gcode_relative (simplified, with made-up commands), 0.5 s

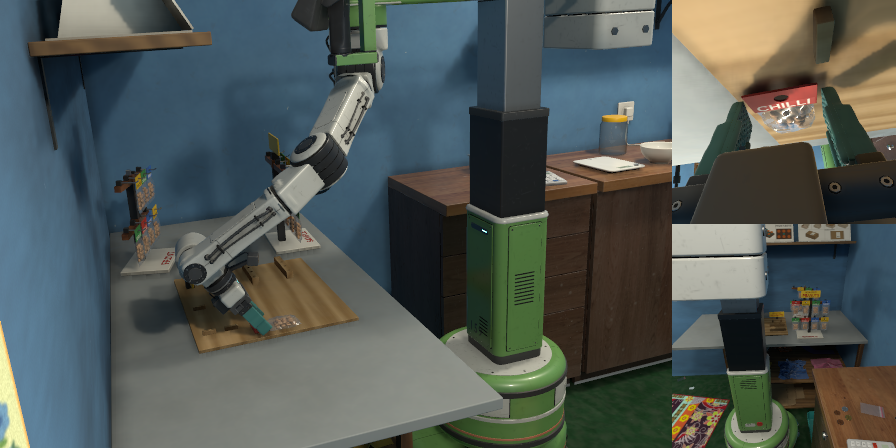R 670 201 829, -57 -2 -82, 3 -100 0, 64. Base. Camera 899 1550 1459, -29 -91 -29, -95 31 -6

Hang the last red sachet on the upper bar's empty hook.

G91 G1 X0.2 Y0.5 Z-2.1 A0.0 B0.0 C0.0 S49.8
